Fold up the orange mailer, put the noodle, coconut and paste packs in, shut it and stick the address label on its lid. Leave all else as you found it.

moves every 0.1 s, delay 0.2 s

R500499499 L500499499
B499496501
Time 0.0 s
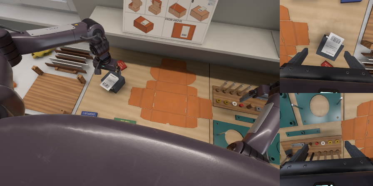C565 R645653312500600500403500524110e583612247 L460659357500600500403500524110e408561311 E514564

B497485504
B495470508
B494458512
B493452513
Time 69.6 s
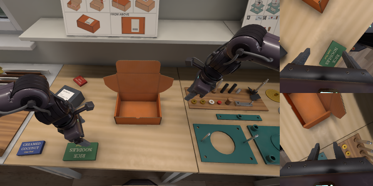C552 R558614340478597513536496593040e622542276 L444636301508599507536504407097e377554259 E500551

R510494497499489498500e495488503 L493512489499511503500
R504498498499496499500
L500500499
hold
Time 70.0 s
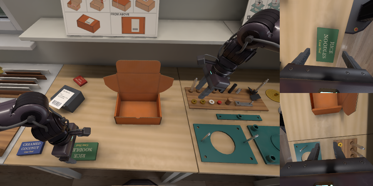C552 R567609339479598503503498600040e621532275 L437645291501600502502502400097e376555255 E500551

hold
hold
hold
L499500499
R501500499
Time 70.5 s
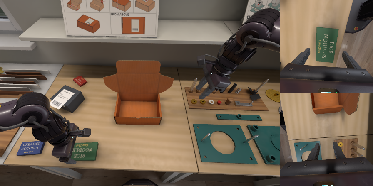C552 R567609339479598502502499600040e620532275 L437645291500600501502501400097e376555256 E500551

hold
hold
L500501499500500500497
L500510500499500500500
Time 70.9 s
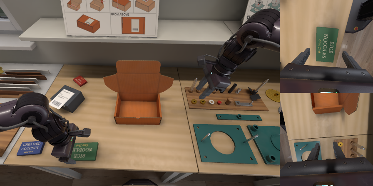C552 R567609339479598502502499600040e620532275 L437645291500600501502501400097e376555255 E500551

L501520500
L502526500
L501527500500500500497e506507511
L500520499
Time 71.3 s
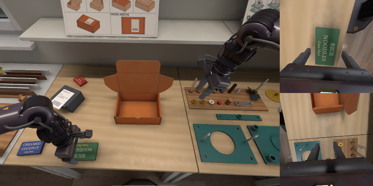C552 R567609339479598502502499600040e620532275 L437651291500600500502500400094e376557257 E500551

L500512499500500500497
hold
L500501499501500500497
hold
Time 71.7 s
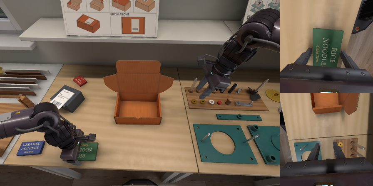C552 R567609339479598502502499600040e620532275 L437659291500600499502499400088e378559260 E500551

L500499499500500500497
hold
L500500500500500500497
hold
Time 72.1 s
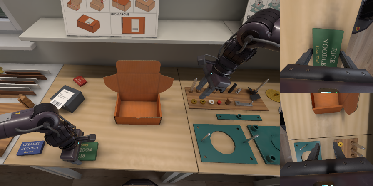C552 R567609339479598502502499600040e620532275 L437659291500600500502500400082e378559260 E500551

L500499499500500500497
hold
L500499499500500500497
hold
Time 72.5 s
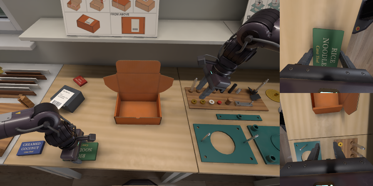C552 R567609339479598502502499600040e620532275 L437659291500600500502500400076e378559260 E500551

L500500499500500500497
hold
L500500499500500500497
L500499499
L500494499500500500497
L500488499
L500481499
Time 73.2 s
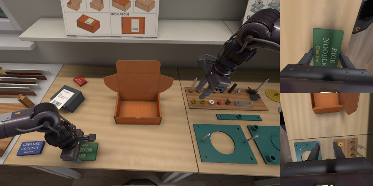C552 R567609339479598502502499600040e620532275 L437659291500600500502500400074e378559260 E500551

L500477499
L500477499
L500481499
L500489500
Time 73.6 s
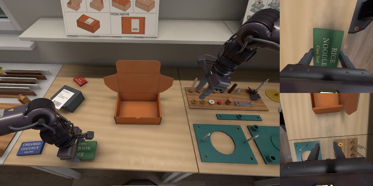C552 R567609339479598502502499600040e620532275 L437651291500600500502500400074e377557258 E500551

L500496499
L500499499
hold
L501498500
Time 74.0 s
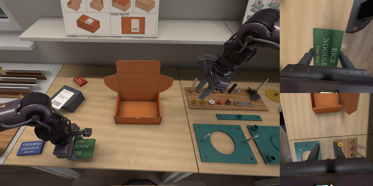C552 R567609339479598502502499600040e620532275 L437646291500600500502500400074e376555257 E500551

L505492504
L511484511
L523477521e513488535
Re499501502 L533475529500501500500e524476550
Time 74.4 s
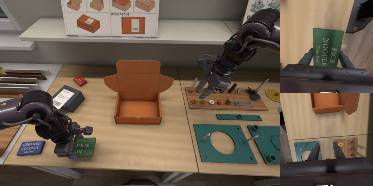C552 R567609339479598502502499600040e621532275 L439644293500600500502500400074e377555258 E500551

Re499501502 L540480534e534469556
L544488535e542466554
L545493535500501500500e550468549
L546495535e549481541
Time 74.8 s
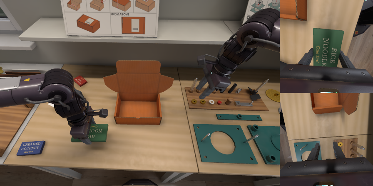C552 R567609339479598502502499600040e620532275 L453635306500600500501500400074e386546277 E500551

L546495535e547495534
L546496534e549496529
L546496534501501500500e554490525
L546496535e554491520
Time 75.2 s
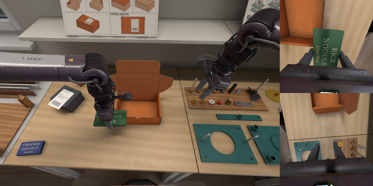C552 R567609338479598502502499600040e620532274 L473633322500600499501499400074e407537296 E500551

L545501535
L542509532500501499500
L530528522
L516545512
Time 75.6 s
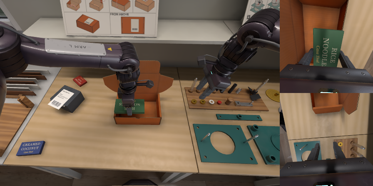C552 R567609338479598502502499600040e620532274 L494634338499600499500499400074e430535305 E500551

L504546504e516535503
L499537500e509528502
L497526498501500500500
L498515498
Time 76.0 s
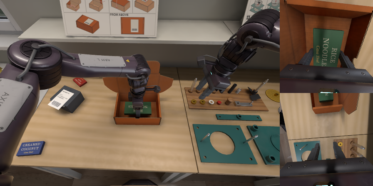C552 R567610338479598502502499600040e620533274 L500652343500600499499499400074e444547308 E500551

L499507499
L499505499
hold
hold
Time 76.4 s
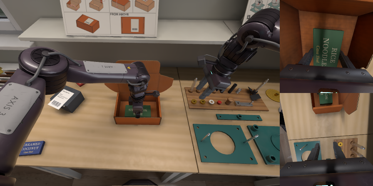C552 R567609338479598502502499600040e620532274 L500658343500600500499500400074e445551308 E500551

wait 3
R498499498 L498499498
L497499498
hold
R499498499
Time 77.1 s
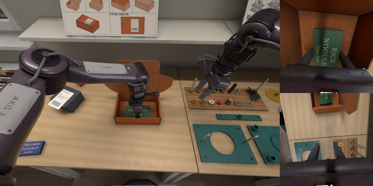C552 R566609338479598502502499600040e620532274 L500658343500600500499500400074e445552308 E500551

hold
R499499499 L499500499500500500514
hold
hold
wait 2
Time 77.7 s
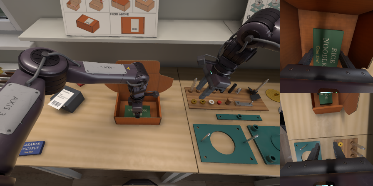C552 R567609338479598502502499600040e620532274 L500658343500600500499500400074e445552308 E500551

hold
L499497499
L499485499
L499471499
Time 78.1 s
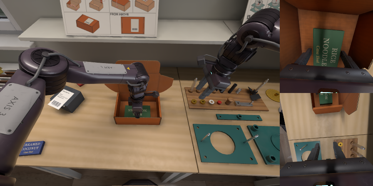C552 R567609338479598502502499600040e620532274 L500658343500600500499500400088e445552308 E500551

L496457497
L490448495
L475455490
L459470483500499500500
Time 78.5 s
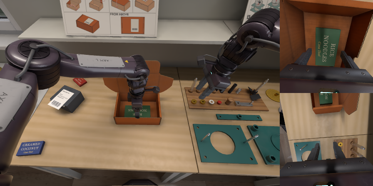C552 R566609338479598502502499600040e620532274 L499647343500600500499500400088e442545308 E500551

L448484479
L443494478500499500497
L443499477499499500500
L444499477499498500500
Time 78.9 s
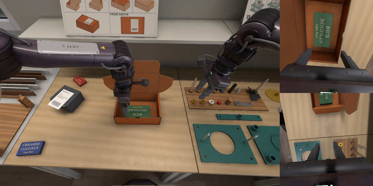C552 R566609338479598502502499600040e620532274 L484632337500600501500501400088e423536303 E500551

L444499477
L443499477500499501500
L443499477e460500462
L444499478500499500500e463502458
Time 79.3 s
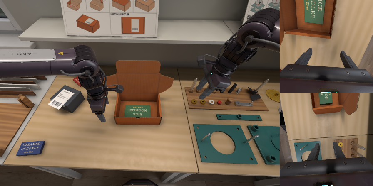C552 R567609338479598502502499600040e620532274 L460632327500600500502500400085e401535291 E500551

L444499477e466507454
L444499477499498500497e470510452
L444499477
L444499478500499501500
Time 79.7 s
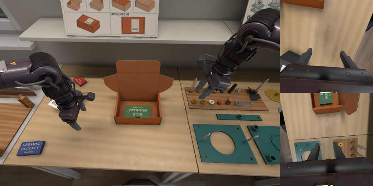C552 R567609338479598502502499600040e620532275 L435632318500600500503500400085e383537271 E500551

L444500478500499501500
L445502477500498501500
L446507478
L447512479e497515463
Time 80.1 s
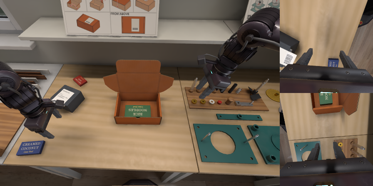C552 R567609338479598502502499600040e621532275 L410631308501600500505500400082e374545247 E500551

L450518480500499500500e499506472
L455522482500498501500e500499480
L468519486e500497491
L481511492
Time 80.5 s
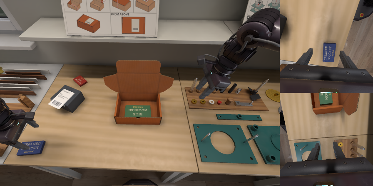C552 R567609339479598502502499600040e621532275 L387637299501600500507500400082e373552229 E500551

L492504496
hold
L501499499500500500500
hold
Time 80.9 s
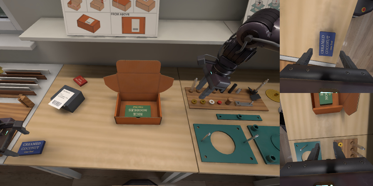C552 R567609339479598502502499600040e621532275 L377643295500600500508500400082e373552225 E500551

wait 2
R502500499 L502499499
L503499500
R502500499
hold
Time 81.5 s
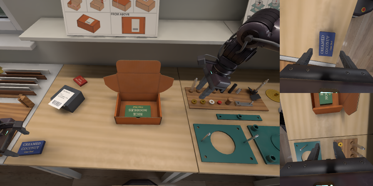C552 R567609339479598502502499600040e621532275 L377643295500600500508500400082e373552225 E500551

hold
L501506498500500500497
L501514498
L501521499
L501524499500499500497
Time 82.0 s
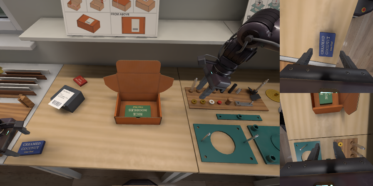C552 R567609339479598502502499600040e621532275 L378644295500600500508500400082e373551226 E500551

L500522499
L500519499501500500497
L501513499
L501507498500500500497
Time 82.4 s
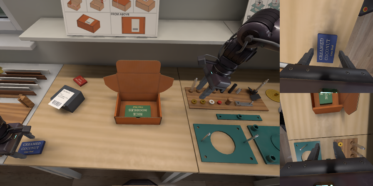C552 R567609339479598502502499600040e621532275 L378654295500600499509499400076e372551230 E500551

L501502499
L501500499500500500496
hold
L501499499500500500497
